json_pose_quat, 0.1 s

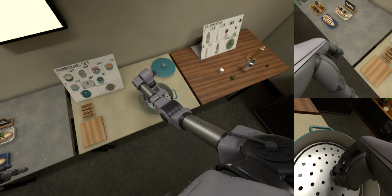R 471 -323 113, 0 -1 -100, -96 -28 0, 29, tips 16 22 124, 22 67 126, 5 66 125, -12 43 56, -28 40 51. L 426 385 446, 3 -51 -86, -47 -77 44, 96, tips 15 12 123, 26 -105 124, 5 -106 125, -16 -106 122, -40 -102 103. Base. Head -35 66. Camera 209 -34 933, 33 -23 -91, -57 -82 0
{"right": {"position": [0.471, -0.323, 0.113], "rotation": [0.003, 0.799, -0.602, 0.005], "gripper": 0.029, "thumb": [0.016, 0.022, 0.124], "index": [0.022, 0.067, 0.126], "middle": [0.005, 0.066, 0.125], "ring": [-0.012, 0.043, 0.056], "little": [-0.028, 0.040, 0.051]}, "left": {"position": [0.426, 0.385, 0.446], "rotation": [0.254, 0.936, -0.228, 0.079], "gripper": 0.096, "thumb": [0.015, 0.012, 0.123], "index": [0.026, -0.105, 0.124], "middle": [0.005, -0.106, 0.125], "ring": [-0.016, -0.106, 0.122], "little": [-0.040, -0.102, 0.103]}, "base": [0.000, 0.000, 0.000], "head": [-0.612, 1.152]}

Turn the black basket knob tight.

{"right": {"position": [0.472, -0.325, 0.114], "rotation": [0.003, 0.793, -0.609, 0.003], "gripper": 0.014, "thumb": [0.019, 0.041, 0.119], "index": [0.021, 0.056, 0.123], "middle": [0.005, 0.058, 0.121]}}
